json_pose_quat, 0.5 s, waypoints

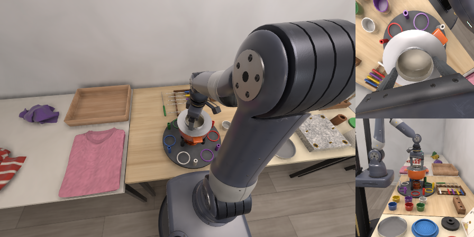R 390 18 213, 0 0 -100, -87 50 0, 95. Base. Head -7 54. Camera 13 145 764, 58 -7 -81, -12 -99 0
{"arm": {"position": [0.390, 0.018, 0.213], "rotation": [0.003, -0.500, 0.866, 0.000], "gripper": 0.095}, "base": [0.000, 0.000, 0.000], "head": [-0.120, 0.950]}

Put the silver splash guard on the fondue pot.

{"arm": {"position": [0.390, 0.018, 0.212], "gripper": 0.108}}
